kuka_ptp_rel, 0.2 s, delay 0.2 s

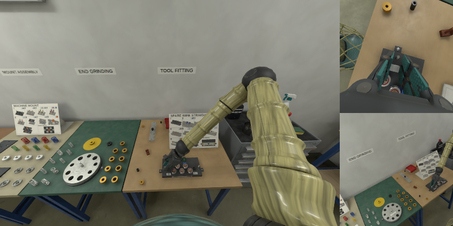R joints 115 36 24 128 -127 -16 31, 541 -133 941, 11 40 -91, 97 -26 0, 23. Torso joints 834. Base. Head -17 36. Camera 134 -27 1699, 78 -24 -58, -29 -96 0

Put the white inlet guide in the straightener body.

PTP_REL {A1 -1.04, A2 0.16, A3 0.41, A4 -0.40, A5 -0.97, A6 -0.30, A7 0.47}
GRIP(13.4)
SET_torso({t1 1.5})
